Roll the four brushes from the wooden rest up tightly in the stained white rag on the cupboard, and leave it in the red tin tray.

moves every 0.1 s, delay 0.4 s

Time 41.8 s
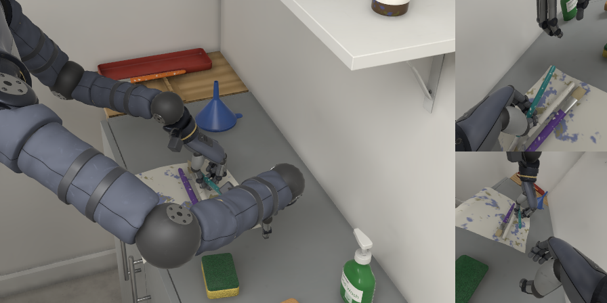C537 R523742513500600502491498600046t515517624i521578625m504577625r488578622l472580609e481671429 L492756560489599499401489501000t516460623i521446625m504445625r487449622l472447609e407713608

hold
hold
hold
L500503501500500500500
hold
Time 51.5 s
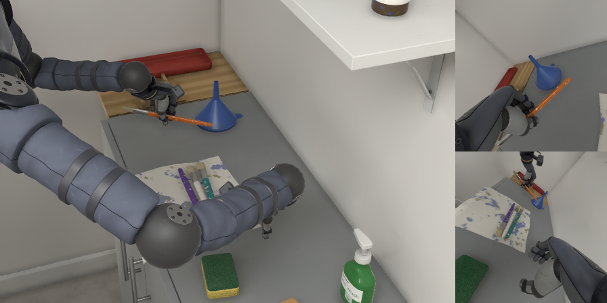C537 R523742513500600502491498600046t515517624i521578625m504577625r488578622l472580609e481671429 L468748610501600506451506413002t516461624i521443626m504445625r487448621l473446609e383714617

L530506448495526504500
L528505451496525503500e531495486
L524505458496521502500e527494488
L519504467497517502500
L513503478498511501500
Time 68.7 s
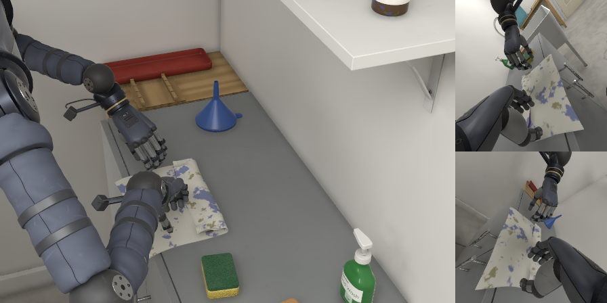C537 R470750524525596511504487599045t515517624i521577625m504577625r487577622l472579609e451696416 L452750573527596507433513573045t515483625i521423625m504423625r487422622l472421609e357704629

R480509497510534500500 L482510490492467494500
R482511497510532500500e411510531 L483511491493468494500e461488397
R486516498509522495500 L487516494496478492500e475482419
R491521499506510490500 L492522496501490488500e487484441
R497522501504503489500 L499522498503497488500e498491459
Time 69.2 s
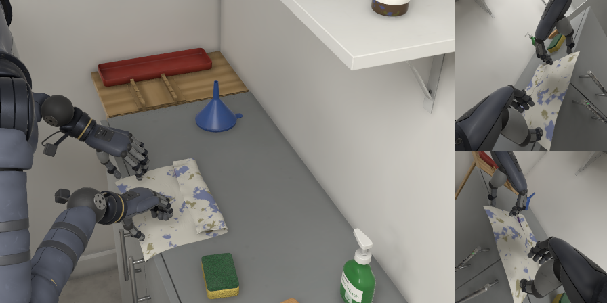C537 R459755523531594513559470575046t515517624i521577625m504577625r487577622l472580609e408711421 L443755567533594509407531520046t515484625i521423625m504423625r487422622l472421609e327711585

R504518503503500490500 L505518500503500491500e506499472
R510511505 L511510503502500495500e510506489
R514503505501500498500 L515502504501500498500e511510503
R513495504 L513495504e507507508
R508491503 L507491503
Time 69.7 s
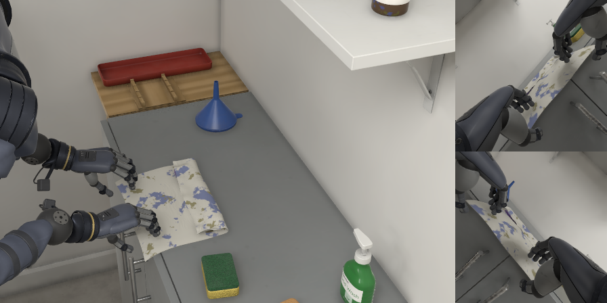C537 R456764523547587517567453557046t515517624i521577625m504577625r487577622l472580609e381711432 L440764565547587517412547501046t515484625i521423625m504423625r487422622l472421609e322705555

R503488501 L502488501
R500487500 L500487500
R500488500 L501489500
R502491500 L502491500
R502495501 L502494501
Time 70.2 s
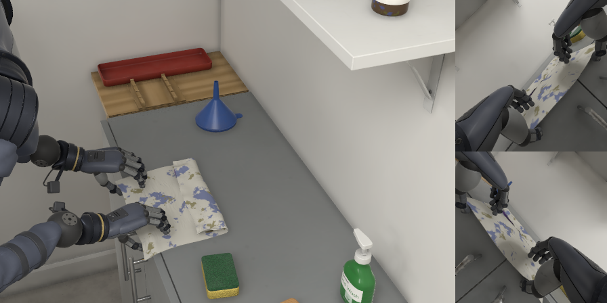C537 R461762524548586518566451556046t515517624i521577625m504577625r487577622l472580609e384713433 L445762567548586517413549501046t515484625i521423625m504423625r487422622l472421609e325708558

R501498501
L500500500
hold
Rt500504500i500496500m500497500r500496500l500496500 Lt500496500i500503500m500504500r500504500l500504500
Rt500506500i500495500m500495500r500495500l500494500 Lt500494500i500505500m500505500r500505500l500505500
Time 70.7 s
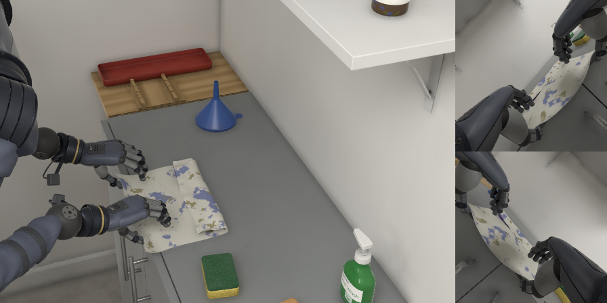C537 R461758525548586518566451557046t515517624i521577625m504577625r487577622l472580609e385713432 L446758567548586517413549501046t515484625i521423625m504423625r487422622l472421609e324708559

Ri500495500r500495500 Li500505500m500505500r500506500l500505500
Rt500505500i500495500m500495500r500495500l500495500 Lt500495500i500505500m500505500r500506500l500505500
Rt500504500i500495500m500495500r500495500l500495500 Lt500496500i500505500m500505500r500506500l500505500
Rt500504500i500495500m500495500r500495500l500495500 Lt500496500i500505500m500505500r500506500l500505500
Rt500504500i500495500m500495500r500495500l500495500 Lt500495500i500505500m500505500r500506500l500505500
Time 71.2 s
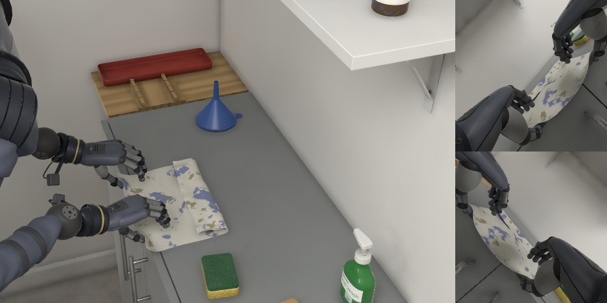C537 R461758525548586518566451557037t515521624i521573625m504573625r487573622l472575609e385713432 L446758567548586517413549501037t515479625i521427625m504427625r487427622l472425609e324708559

Rt500505500i500495500m500495500r500495500l500495500 Lt500495500i500505500m500505500r500506500l500505500
Rt500505500i500494500m500495500r500495500l500495500 Lt500495500i500505500m500505500r500506500l501505500
Rt500505500i500494500m500495500r500495500l500495500 Lt500495500i500505500m500505500r500506500l501505500
Rt500505500i500494500m500495500r500495500l500495500 Lt500495500i500505500m500505500r500506500l500505500
Rt500505500i500494500m500495500r500494500l500495500 Lt500495500i500505500m500505500r500506500l500505500
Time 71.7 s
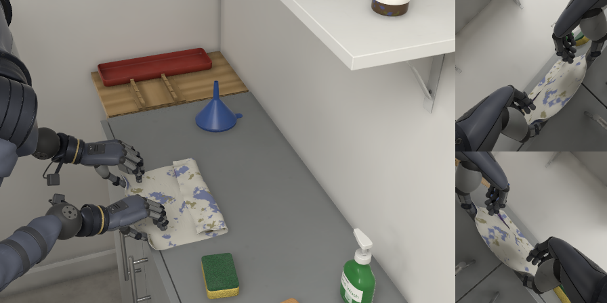C537 R461758525548586518566451557023t515527625i521565626m504566625r487565622l472567609e385713432 L446758567548586517413549501023t515473625i521435625m504435625r487436622l472433609e324708559

Rt500505500i500494500m500495500r500494500l500495500 Lt500495500i500505500m500506500r500506500l500505500
Rt500505500i500494500m500495500r500494500l500495500 Lt499495500i500505500m500506500r500506499l500505500
Rt500505500i500494500m500495500r500494500l501495500 Lt499495500i500506500m500506500r500506499l500505500
Rt500505500i500494499m500495500r500494500l501495500 Lt500494500i500506500m500506500r500506500l500505500
Rt500505500i500494498m500495500r500494500l500495500 Lt500494500i500506500m500506500l500505500
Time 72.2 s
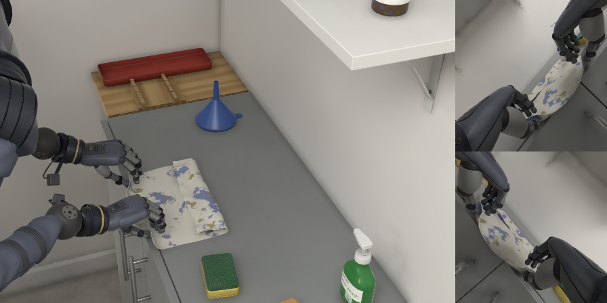C537 R461758525548586518566451557007t515535625i521556626m504558625r487557622l472559609e385713432 L446758567548586517413549501008t516465625i521442626m504443626r487446622l472441609e324708559

Rt500507500m500495500l500495500 Lt500492499i500507498m500506499l500505500
Rt500508499m500494499l500496500 Li500505499m500503499l500504500
Rt500509497m500497499 Lt501488496i499506498m501505497
Rt501516494i498491497m500495497 Lt502481493i499509496m501507496
Rt502522491i498487495m501494496 Lt502477491i498513495m501508496
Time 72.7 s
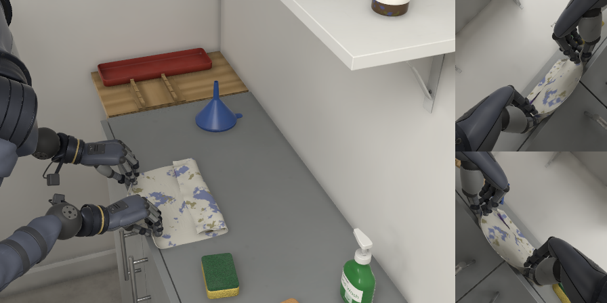C537 R461758525548586518566451557000t515538626i522551626m504552626r487548622l472552609e385713432 L446758567548586517413549501000t515463626i521449626m504449627r487453622l472448609e324708559

hold
hold
hold
hold
hold
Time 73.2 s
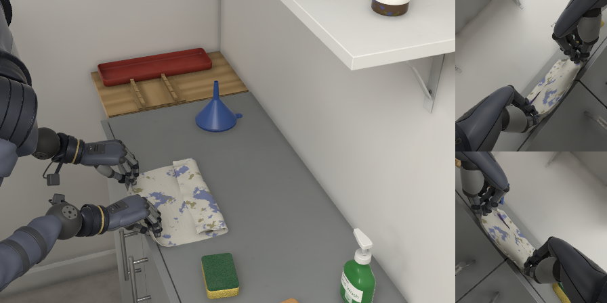C537 R461758525548586518566451557000t515541625i522551626m504551626r487547622l472549609e385713432 L446758567548586517413549501000t514461625i520449626m504450626r487453622l472451609e324708559

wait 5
R503496500498500503500 L502496501499500503500
R506490500497500508500 L505491503497500508500
R510484501495500514500 L509484505495500514500
R512481502494500519500 L510481506494500519500e528522544
R509484502495499517500 L508483505495500517500e530519533
R505489501496499512500 L505489503496500512500
R501494500498500506500 L501494501498500506500
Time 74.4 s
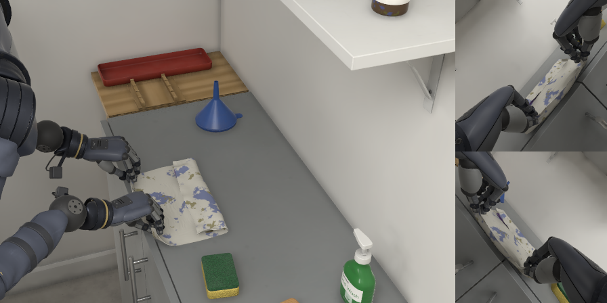C537 R463754524538591514572461558000t515541625i522551626m504551626r487547622l472549609e394715430 L447754568538591514408539499000t514461625i520449626m504449627r487453622l472451609e327712569

hold
L499500500
hold
hold
hold
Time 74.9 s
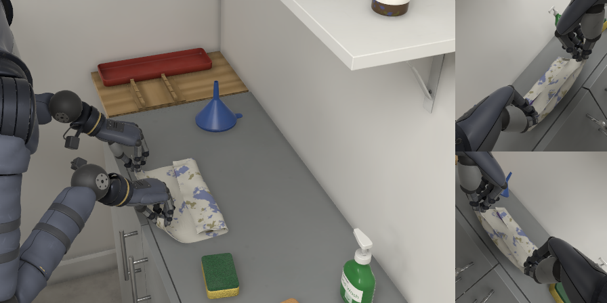C537 R465749525521597508577479561000t515541625i522551626m504551626r487547622l472549609e406718432 L449749569521597507402521497000t514461625i520449626m504449627r487453622l472451609e337718578

hold
hold
R504495501499500502500 L504495502499500502500
R511489503499500504500 L510489504499500504500
R521480506498500506500 L520480508498500506500
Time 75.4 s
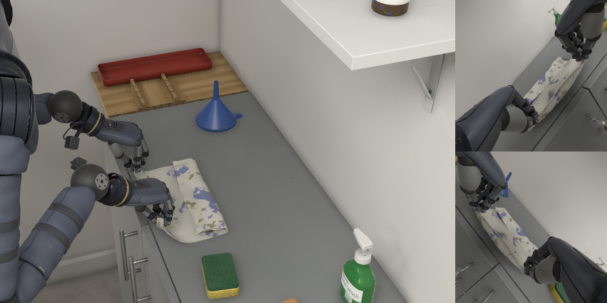C537 R465749525521597508577479560000t515541625i522551626m504551626r487547622l472549609e406718432 L449749569521597507402521497000t514461625i520449626m504449627r487453622l472451609e337718578

R529474508497500508500 L528473510497500508500e556518518
R535472511496500512500 L535472512496500512500e575516528
R539474512495500515500 L539475514495500515500e586507534
R542478513494500517500 L541478515495500517500e587497528
R542482514494500517500 L542481515495500517500e582487526
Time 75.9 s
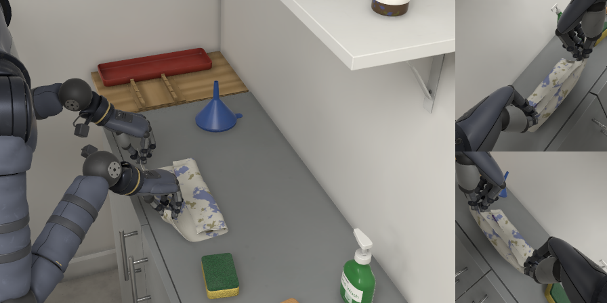C537 R473742527513599505578487561000t515541625i522551626m504551626r487547622l472549609e418722439 L456741572513599504401513497000t514460625i520449626m504449627r487453622l472451609e352724583

R541489513495500516500 L541488514495500516500e570481523
R539497513496500514500e547481526 L540496513495500514500e557478521
R537504512496500512500e543478516 L537504512496500512500e546479513
R535510511496500510500e534480515 L535510512496500511500e537480510
R533515510497500510500e530480513 L532515511496500510500e533480510
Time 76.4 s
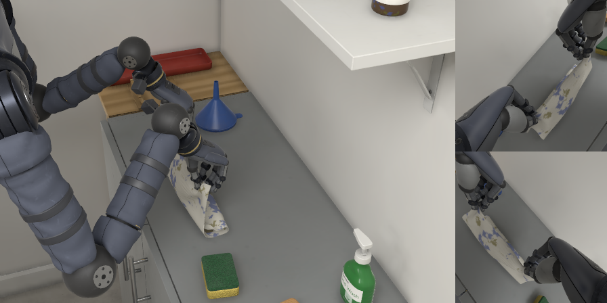C537 R493731535483598494578517561000t515542625i522552626m504551626r487547622l472549609e447720463 L477731580484598494401483497000t514460625i520449626m504450627r487453622l472451609e395721599

R530518509497500510500e527479512 L530517510497500509500e530478510
R526521508497500508500e524480509 L526520509498500508500e525480508
R521524507497500507500e518483510 L521523508498500507500e521482506
R517525504498501506500e512488512 L516525506497499507500e517485503
R513526504498501506500 L513525505498499506500e516487498
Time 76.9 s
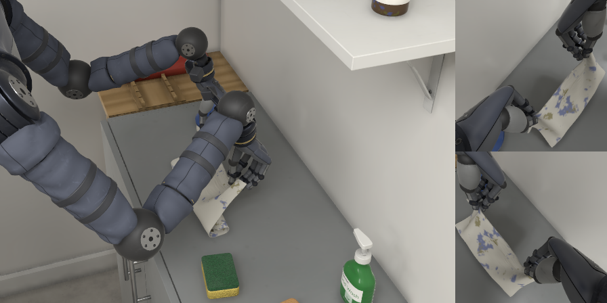C537 R511736541462592487571538559000t515542625i522552626m504551626r487547622l472549609e466708472 L494737586463592486407462500000t514460625i520449626m504450626r487453622l472451609e416709606

R512526503498500506500 L512526504498500506500
R512525503498500506500 L511525504498500506500
R510521503498500505500 L510521503498500505500
R507516502499500503500 L507516503499500503500
R504509500499500501500 L503508502
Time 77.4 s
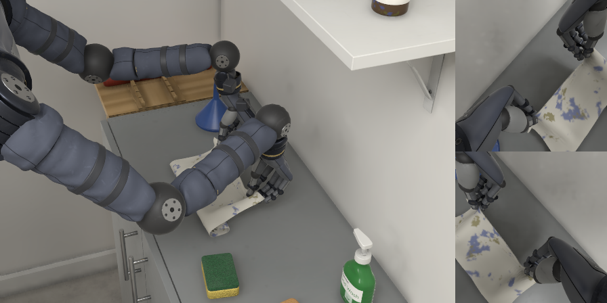C537 R519749544450585483566550557000t515542625i522551626m504551626r487547622l472549609e473700481 L503749589451585482413450501000t514460625i520449626m504450626r487453622l472451609e427700606

L500502501
hold
hold
hold
R500500500
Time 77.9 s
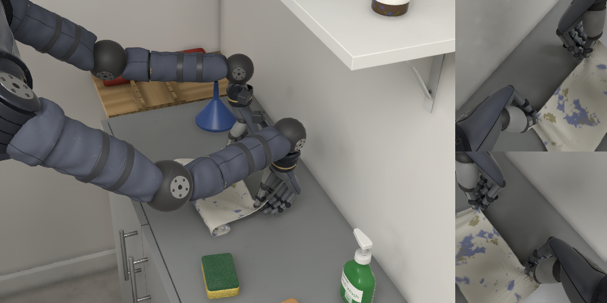C537 R522756545446582481562555555000t515542625i522551626m504551626r487547622l472549609e475696488 L506756590446582480416445503000t514459625i520449626m504450627r487453622l472451609e432697602

Rt502516493i498490496m500495497r500501500l500501500 Lt502482493i500510496m500505497r500498500l500499500
R500499500t501505497i499499499m500502499r500507500l499507501 L501500500t501493497i501501499m500497498r500493500l498493501
R501499500t501492499i499506499m500510500r500514500l499513501 Lt501506499i501491500m500489499r499482502l499485501
R502500500t501488500i499512500m500513500r500512500l500514500 L501499501t500510499i500487500m500489500r500487500l500483500
R502500501t501486501i499514500m500511500r501507499 L502499501t501512500i500486499m500488500r501493499l502490499
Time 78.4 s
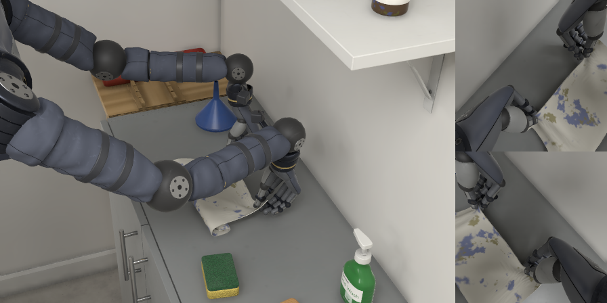C537 R522756545446582481563555555000t515542625i522552626m504552626r487547622l472549609e475696487 L506756590446582480416446503000t514460625i520449626m504450626r487453622l472451609e432697602

R501499501t500492501i500509500m500505500r500506500l501506499 L502498500t500508500i500491499m500494500r501496499l502495499
R502496501502500496500i500503500 L503496500501500497500t500503500i500497500
R505491502503500491500i500499500 L505491501503500492500r500497500
R503484501504500488500t500501500l500501500 L503484501504500488500i500501500
R497476499505500486500 L496476499505500485500
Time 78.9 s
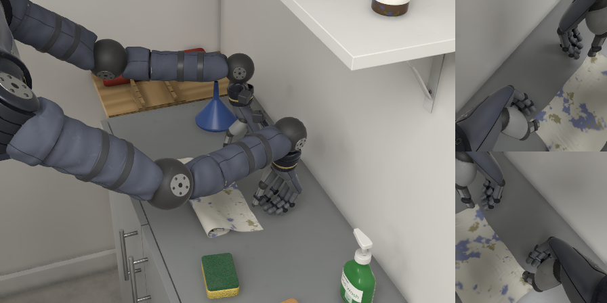C537 R523756545446582480563555555021t515529625i521565626m504565626r488561621l472565609e476695488 L507756591446582480416446502021t515471624i521435625m504436625r488438622l472434609e433696602

R491475497504500487500 L491476498504500486500
R490480497503500490500 L490480496503500490500
R493488498502500495500 L494488497502500495500
L498496499
R501500500500500500500
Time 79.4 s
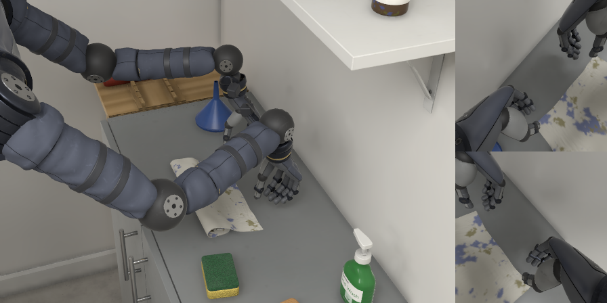C537 R524747546465593487573536559020t515529625i521564626m504565626r487565622l472567609e472703477 L507747591465593487406465499021t515471624i521436625m504435625r488435622l473433609e423703608

hold
hold
hold
hold
hold
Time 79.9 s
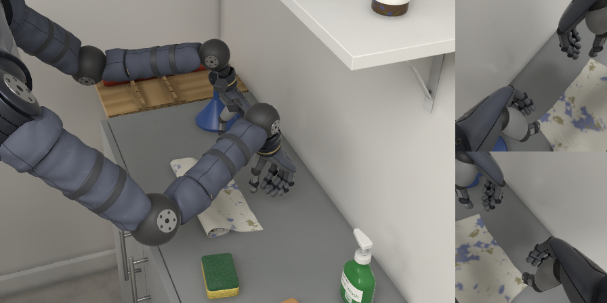C537 R522744545469595489574531559020t515529625i521564626m504565626r487565622l472567609e470704474 L506744590469594489405469498021t515471624i521436625m504435625r488435622l473433609e420704609

R500500501 L500499500
hold
R499499500
hold
R499500499t500497500i500503500m500503500r500504500l500504500 L499500499t500504500i500495500m500495500r500495500l500495500
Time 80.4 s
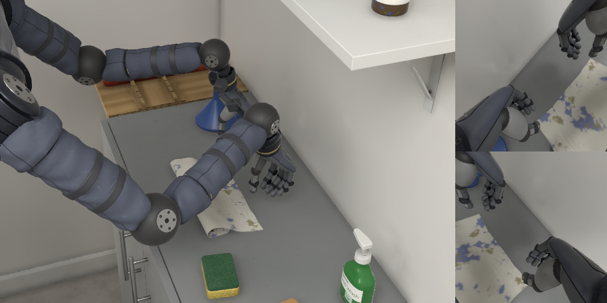C537 R522744545469594489574531559020t515529625i521564626m504565626r487565622l472567609e470704474 L506744590469594489405469498021t515471624i521436625m504435625r488435622l473433609e420704609

R498500494501497499500t500488500i500512500m500511500r500510500l500512500 L498501496500499499500t500513500i500487500m500487500r500490500l500488500
R495498488502494498500t500485500i500515500m500513500r501510500l500513500 L495502491501499497500t500520500i500479500m500484500r500483500l499480500
R491496477504489496500m500511500r500511500l500510500 L489503482502498494500t500520500i500480500m500480500r500479500l500483500
R487495466505484494500l500505500 L484505474503497492500
R484495457506480492500 L481506467504496491500
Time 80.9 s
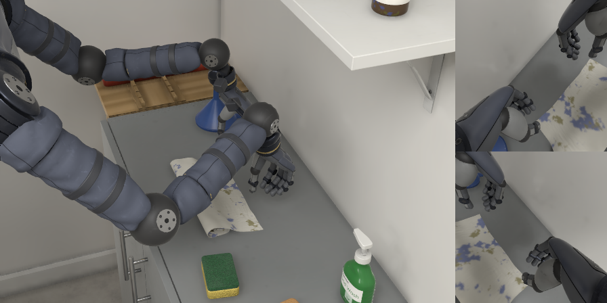C537 R522744544470595489573530561027t515526625i521568626m504568626r487569622l472571609e470705473 L505744590470595489405469498030t515476624i521431625m504430625r488431622l473428609e419705609

R482494452507477492500 L480506463505495490500l500498499
R481494450508476492500 L479507463504495489500
R481494451508476491500 L479507464504495489500
R483495456506479492500 L480506467504495490500
R485496462505482494500 L483505471503496491500
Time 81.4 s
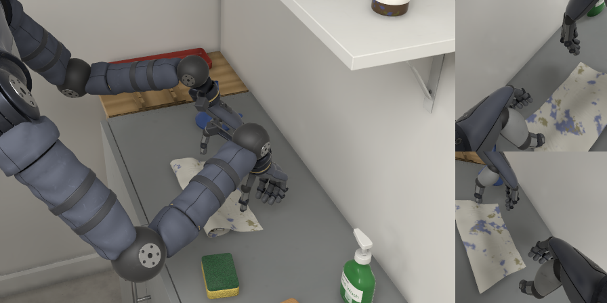C537 R516742526484598491553516583050t515514625i521580626m504579626r487579622l472582609e463707449 L498747576484599494402484490070t515495624i521411625m504411625r488410622l473411609e409713605

R490497473504487496500 L488504479502498494500
R495498484503492497500 L493503488502499497500
R498500493501496499500 L497502495501499499500
hold
hold
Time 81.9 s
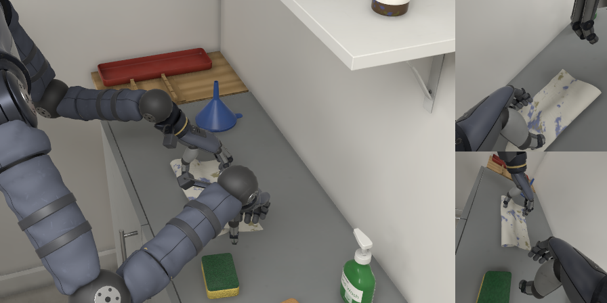C537 R508739504500600500521500598050t515514625i521580626m504579626r487579622l472582609e452701423 L490750559502600500402502482070t515496624i521411625m504411625r488410622l473412610e397721596

hold
hold
hold
L501501501
R501500500
hold
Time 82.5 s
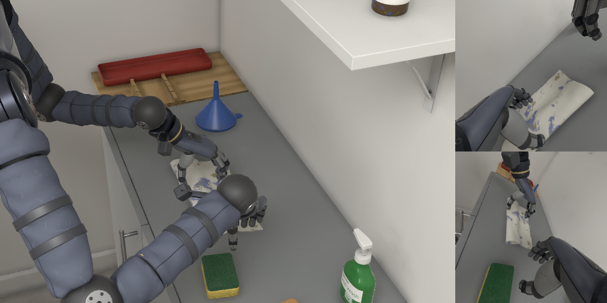C537 R508739502500600501518498598050t515514625i521580626m504579626r487579622l472582609e451700421 L489750558503600501402503481070t515496624i521411625m504411625r488410622l473412610e397721595

hold
hold
L498506500
L496512499500499500500
L496516499500498500500
L496517499e494502500
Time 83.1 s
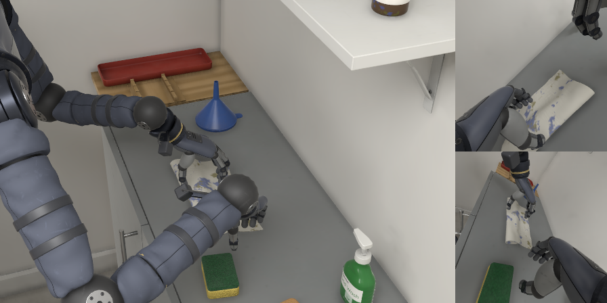C537 R508739502500600501518499598050t515514625i521580626m504579626r487579622l472582609e452700422 L489751558503600501402503481070t515496624i521411625m504411625r488410622l473412610e397721595

L497515499e496501502
L499512500
L500510500
L500509500
L500505500
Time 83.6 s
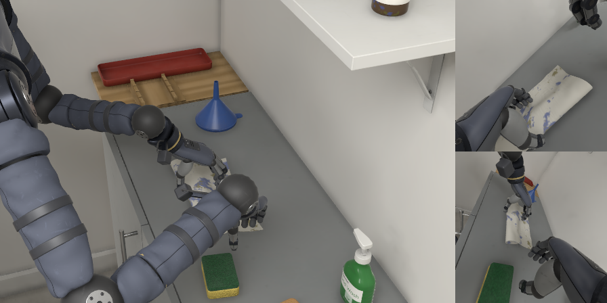C537 R508739502500600501518499598050t515514625i521580626m504579626r487579622l472582609e452701422 L488758558503600501402503479070t515496624i521411625m504411625r488410622l473412610e394722594

hold
hold
Lt501495500i500505500m500504500r500504500l499501500
Lt501487500i500513500m500512500r500512500l499509500
Lm500512500r500512500
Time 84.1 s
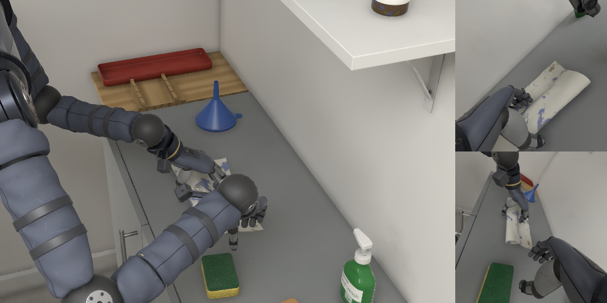C537 R508739502500600501518499598050t515514625i521580626m504579626r487579622l472582609e452701422 L488761558503600501402503479070t514496624i521411625m504411625r488410622l473412610e393722594

Lt500487500i500512500m500512500r500512500
Lt500488500i500512500m500512500r500512500l500506499
Lt500489500i500512500m500513500r500512500l500509499
Lt500489500i500513500m500513500r500512500l500510500
Lt500488500i500512500m500513499r500511500l500512500
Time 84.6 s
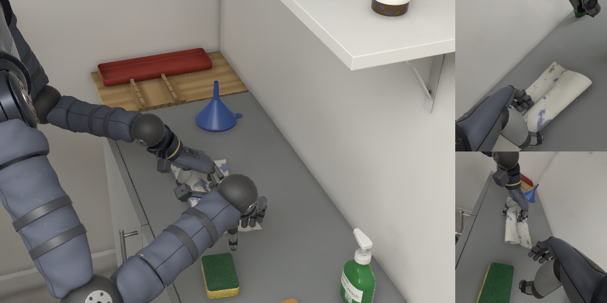C537 R508739502500600501518499598050t515514625i521580626m504579626r487579622l472582609e452701422 L488761557503600501402503479051t515489624i521423625m504422626r488423622l472422610e393723594

Lt500488500i500506500m500507499r500506500l500508500
Lt501493499r500505500l500506500
Lt501492498i500507498m500504499r500508500l500509500
Lt501488498i500510498m500505499
Lt501485497i500511497m500505499r500506499
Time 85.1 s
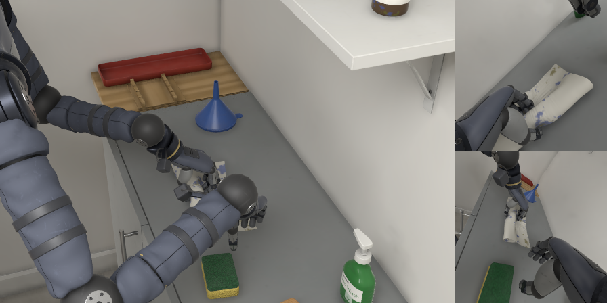C537 R508739502500600501518499598050t515514625i521580626m504579626r487579622l472582609e452701422 L488761557503600501402503479027t514481625i521438626m504439626r488440622l472437609e393723594

hold
Lt501485497i499508497m500503499r500504499l500502500
hold
Lt501485497i499508498m501503499
hold
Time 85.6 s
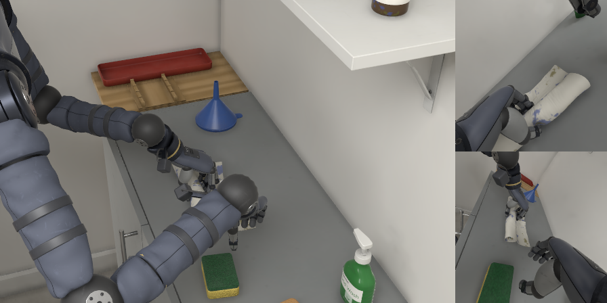C537 R508739502500600501518499598050t515514625i521580626m504579626r487579622l472582609e452701422 L488761557503600501402503479021t515478625i521442626m504443625r487445622l472445610e393723594

Lt501484497r501504498
L499503501500499500500i500509497m500503499l501502499
hold
Lt501483497m500503499
Lm500504499
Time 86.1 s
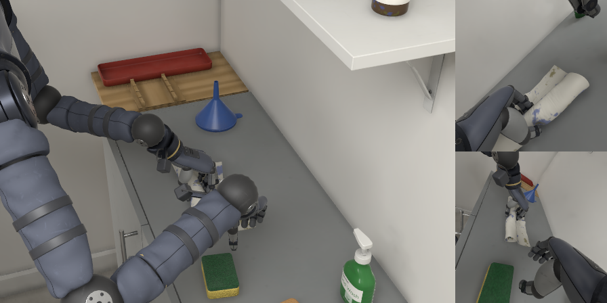C537 R508739502500600501518499598050t515514625i521580626m504579626r487579622l472582609e452701422 L488761557503600501402503479021t515479625i521443626m505443625r487446623l472446610e393723594

hold
Li499509497l500502500
Lt501482496
hold
hold
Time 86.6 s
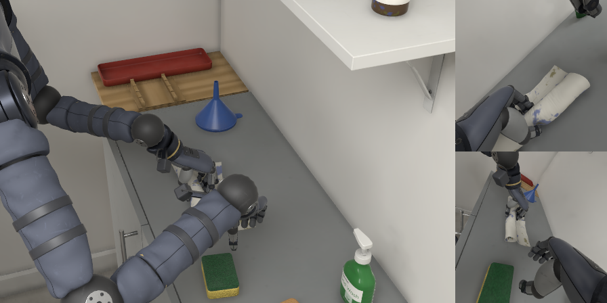C537 R508739502500600501518499598050t515514625i521580626m504579626r487579622l472582609e452701422 L488761558503600501402504479020t515479625i521444626m504444625r487447622l472447609e393723594

hold
hold
hold
hold
hold
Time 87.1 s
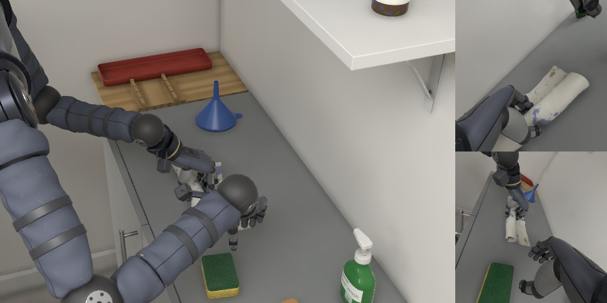C537 R508739502500600501518499598050t515514625i521580626m504579626r487579622l472582609e452701422 L488761558503600501402504479019t515479625i521444626m504445625r487447622l472448609e393723594

hold
L500497500500500499500
L499491500501500498500
L499483500501500496500t500485497i500508498m500503499
L499477500501500495500t500489498i500507498r500501500
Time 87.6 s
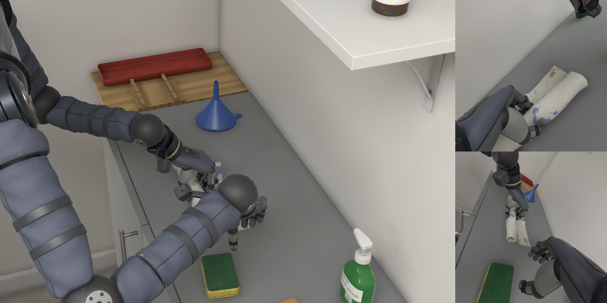C537 R508739502500600501518499598050t515514625i521580626m504579626r487579622l472582609e452701422 L488761558503600501402504479019t516478625i521444626m504445625r487447622l472448609e393723594

R499500500 L499473500501500495500t500490499i500506499m500503500
L499473500501500495500t500489498i500507498l500501500
L500474500501500495500t500487498m500503499r500502499
L500476500501500495500t500486497i500508497m500504498l501502500e503498504
L499480500501500496500i499508498m500504499
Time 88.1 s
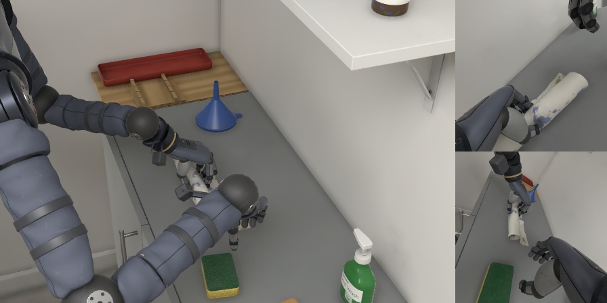C537 R508739502500600501518499598050t515514625i521580626m504579626r487579622l472582609e452701422 L488752557510599502403511479017t516477625i521444626m504445625r487448622l472449609e392723595

L499485500
L499491500500500499500l500501500
Lt500486498
L500500500t500488498i500507498
Lt500489498i500506498r501501500
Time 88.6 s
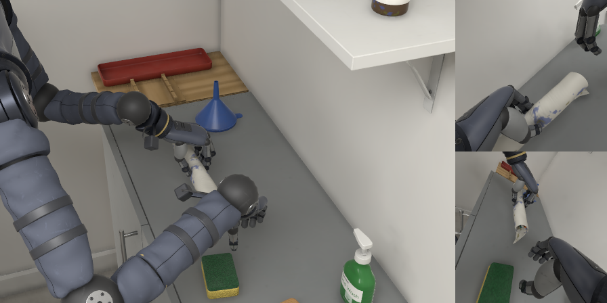C537 R508739502500600501518499598050t515514625i521580626m504579626r487579622l472582609e452701422 L488740558518598504404518479017t516478625i521445627m504446626r487448622l473451609e393722596

hold
Lt499490498
hold
hold
Lt500490499
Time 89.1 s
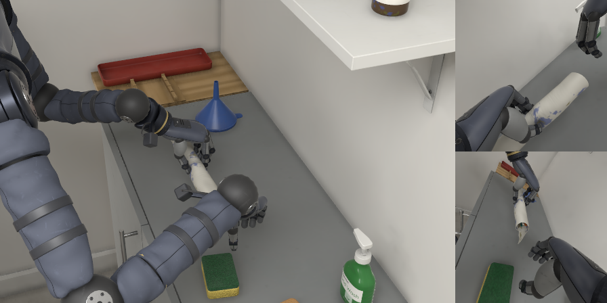C537 R508739502500600501518499598050t515514625i521580626m504579626r487579622l472582609e452701422 L488739558518598504404519479017t516478625i521446627m504446626r488448622l472451610e393722596

Li500505499
hold
Lm500503499
Li499506498
Lm500503499
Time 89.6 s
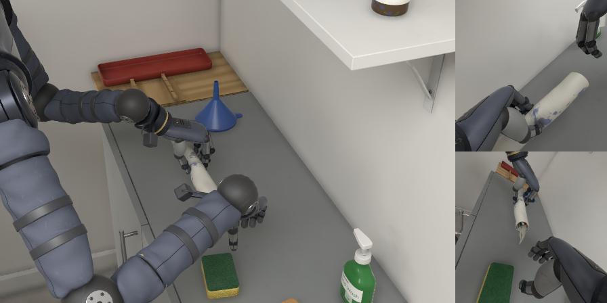C537 R508739502500600501518499598050t515514625i521580626m504579626r487579622l472582609e452701422 L488739558518598504404519479017t516478626i521446627m504446626r488448622l472451609e393722596

hold
hold
hold
hold
hold
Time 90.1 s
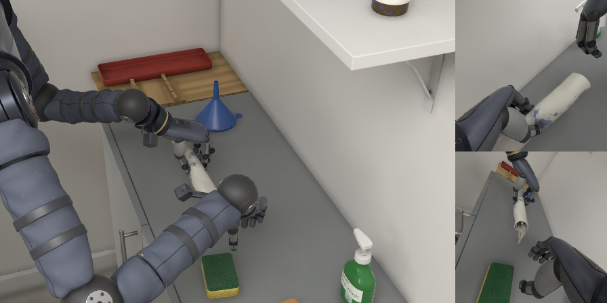C537 R508739502500600501518499598050t515514625i521580626m504579626r487579622l472582609e452701422 L488739558518598504404519479017t515479626i521446627m503447626r488449622l472451609e393722596

hold
hold
hold
hold
hold
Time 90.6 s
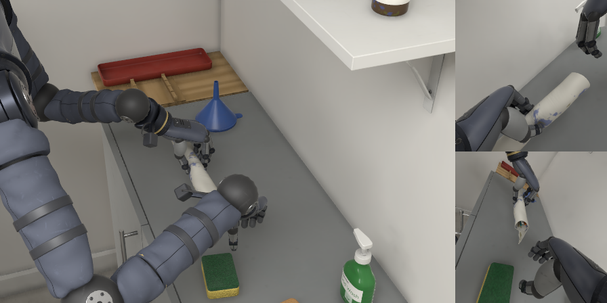C537 R508739502500600501518499598050t515514625i521580626m504579626r487579622l472582609e452701422 L488739558518598504404519479017t515479626i521446627m503447626r488449622l472451609e393722596

hold
hold
hold
hold
hold
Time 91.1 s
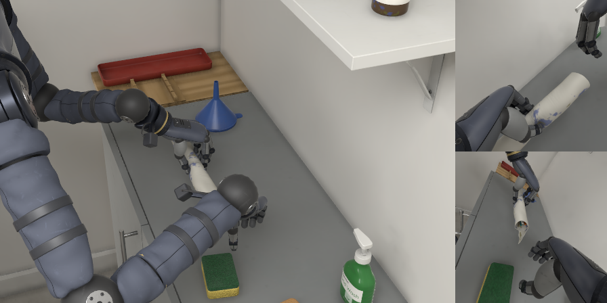C537 R508739502500600501518499598050t515514625i521580626m504579626r487579622l472582609e452701422 L488739558518598504404519479017t515479626i521446627m503447626r488449622l472451609e393722596

L496496503500498500500
L491492507500495500500
L485488513500493500500
L479486520500490500500
L476488527500487499500
L475492532501484499500
L476496537501483500500e479500510
L476498539501484500500e478498513
